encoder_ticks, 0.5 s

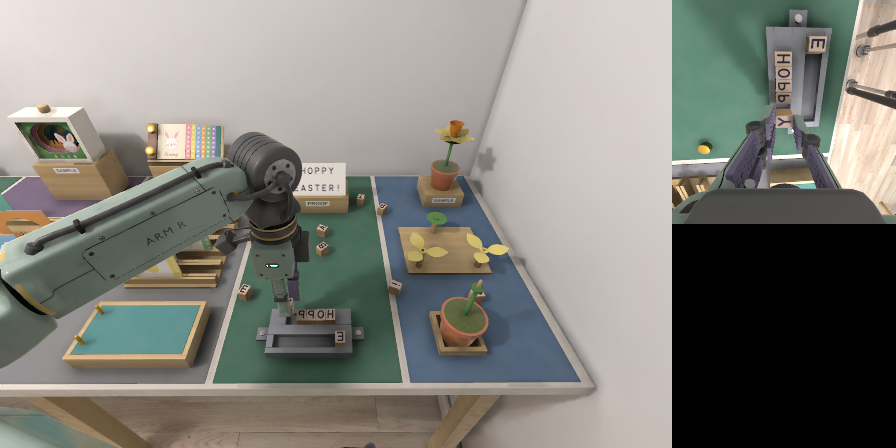R joints -89 101 74 128 -112 -98 40, 539 135 72, -7 -1 -100, -99 -13 7, 22. Torso joints 597. Base. Camera 240 11 513, 75 10 -66, 13 -99 0
1039,3195,2890,3505,777,932,2509,22,597,0,0,2048

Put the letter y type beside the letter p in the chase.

1038,3189,2898,3510,786,936,2506,17,597,0,0,2048
